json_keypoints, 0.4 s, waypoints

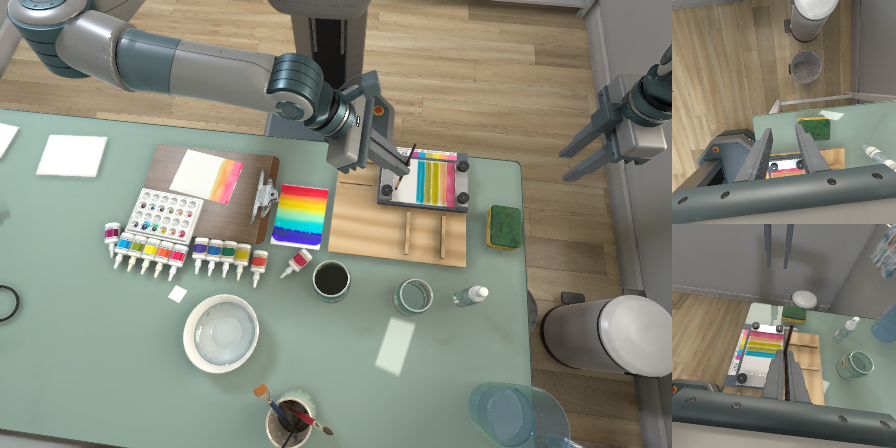R 543 224 187, 1 70 -72, 100 -2 0, 5. L 496 544 177, 0 0 -100, 100 4 0, 40. Base. Camera 863 145 770, -31 -5 -95, -12 99 -1
{"right": {"points": [541.9, 141.0, 273.3, 531.0, 224.7, 187.1, 555.6, 224.2, 187.0]}, "left": {"points": [496.1, 544.5, 297.2, 525.9, 545.3, 177.1, 466.0, 543.2, 177.2]}, "base": [0.0, 0.0, 0.000]}

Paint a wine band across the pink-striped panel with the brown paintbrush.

{"right": {"points": [544.7, 187.7, 228.9, 534.4, 272.2, 143.8, 554.5, 272.3, 143.9]}, "left": {"points": [496.1, 544.3, 297.3, 526.0, 545.0, 177.3, 466.0, 542.9, 177.4]}}
